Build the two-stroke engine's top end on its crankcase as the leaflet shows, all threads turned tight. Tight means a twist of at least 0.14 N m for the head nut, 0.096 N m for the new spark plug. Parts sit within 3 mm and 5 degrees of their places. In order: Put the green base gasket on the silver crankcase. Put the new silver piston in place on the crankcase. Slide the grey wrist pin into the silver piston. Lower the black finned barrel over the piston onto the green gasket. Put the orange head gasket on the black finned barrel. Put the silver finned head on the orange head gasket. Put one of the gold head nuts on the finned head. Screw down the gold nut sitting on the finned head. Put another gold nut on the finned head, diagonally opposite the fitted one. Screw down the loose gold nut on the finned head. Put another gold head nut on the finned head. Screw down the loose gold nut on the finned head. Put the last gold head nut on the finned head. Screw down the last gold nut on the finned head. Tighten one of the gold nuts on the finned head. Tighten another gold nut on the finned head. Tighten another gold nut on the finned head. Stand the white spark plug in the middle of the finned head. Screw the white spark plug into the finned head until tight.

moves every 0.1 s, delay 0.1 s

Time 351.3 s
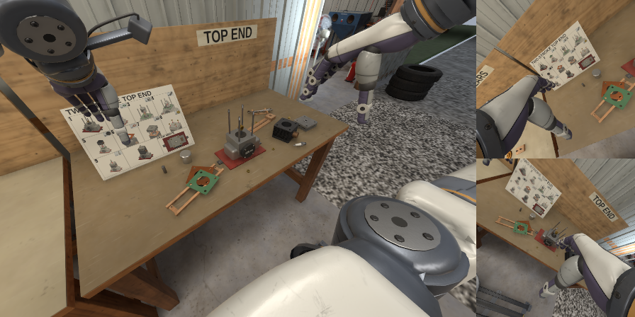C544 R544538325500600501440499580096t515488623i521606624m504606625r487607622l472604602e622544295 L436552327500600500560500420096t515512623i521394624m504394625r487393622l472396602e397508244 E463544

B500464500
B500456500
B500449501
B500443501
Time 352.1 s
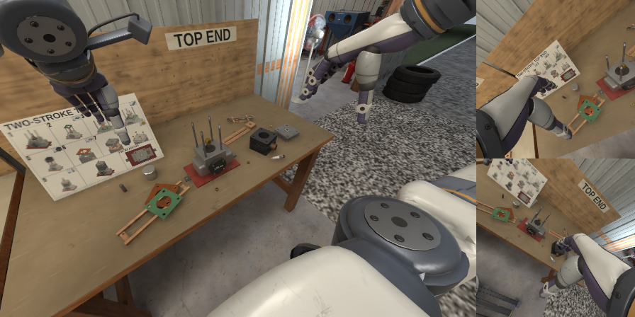C544 R543539325500600500440500580096t515488623i521606624m504606625r487607622l472604602e621544294 L436552327500600500560500420096t515512623i521394624m504394625r487393622l472396602e397508243 E463544

B500430501
B500432500
B500433500
B500436500
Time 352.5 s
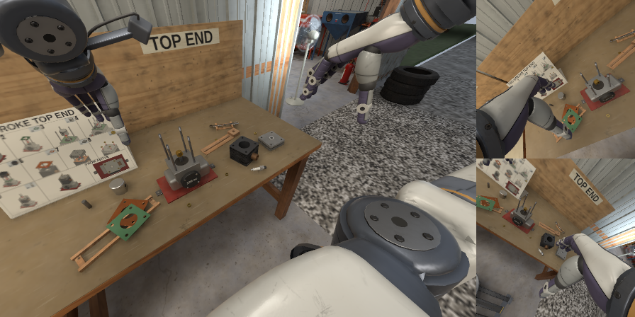C544 R543539325500600500440499580096t515488623i521606624m504606625r487607622l472604602e621544294 L436552327500600500560500420096t515512623i521394624m504394625r487393622l472396602e396508243 E463544

B500440501
B500445501
B499452500
B499460500
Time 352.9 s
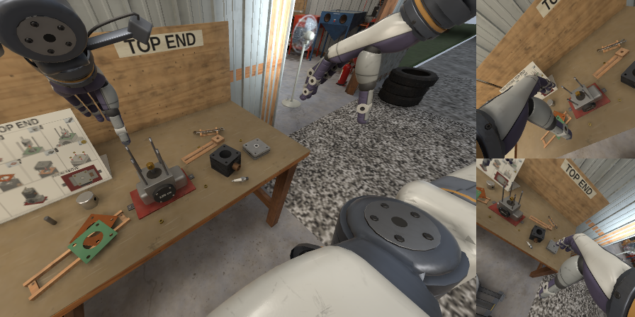C544 R543539325499600500440499580096t515488623i521606624m504606625r487607622l472604602e618544292 L435552327500600500560500420096t515512623i521394624m504394625r487393622l472396602e394508241 E463544

B500468500
B500477500
B500485500
hold
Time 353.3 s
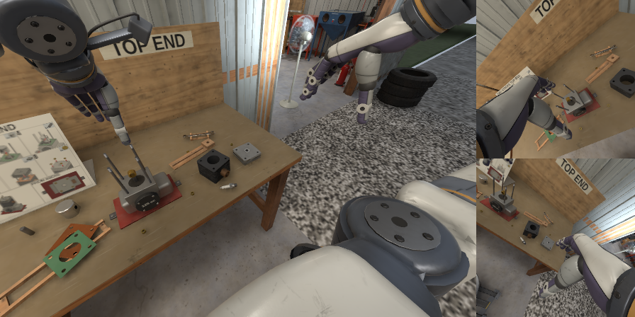C544 R543539325499600500440499580096t515488623i521606624m504606625r487607622l472604602e620544293 L435552327500600500560500420096t515512623i521394624m504394625r487393622l472396602e395508242 E463544

hold
hold
hold
hold
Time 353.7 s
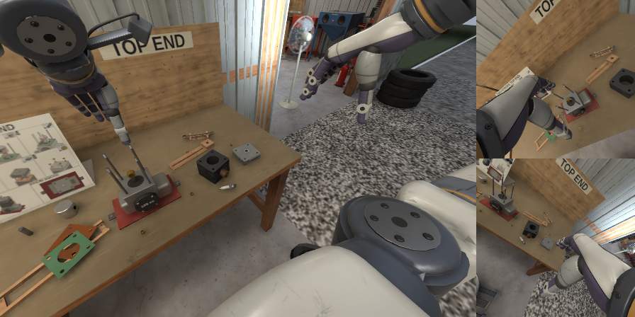C544 R543539325500600500440499580096t515488623i521606624m504606625r487607622l472604602e621544295 L436552327500600500560500420096t515512623i521394624m504394625r487393622l472396602e397508243 E463544

hold
hold
hold
hold
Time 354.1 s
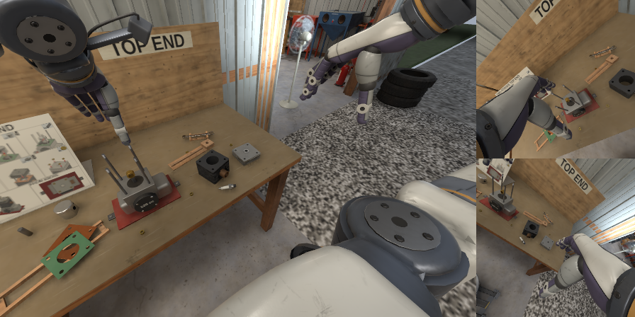C544 R543539325500600500440499580096t515488623i521606624m504606625r487607622l472604602e621544294 L436552327500600500560500420096t515512623i521394624m504394625r487393622l472396602e396508243 E463544

E508501
E532506
E565511
E596517
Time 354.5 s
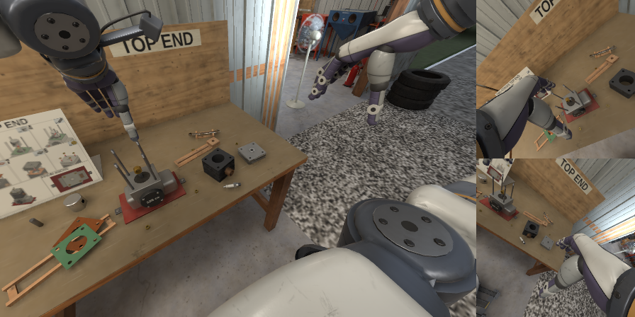C546 R554538320500600500449499586096t515488623i521606624m504606625r487607622l472604602e627543281 L447552334500600500551500414096t515512623i521394624m504394625r487393622l472396602e399508254 E469545

E612519
E609519
E586515
E552509
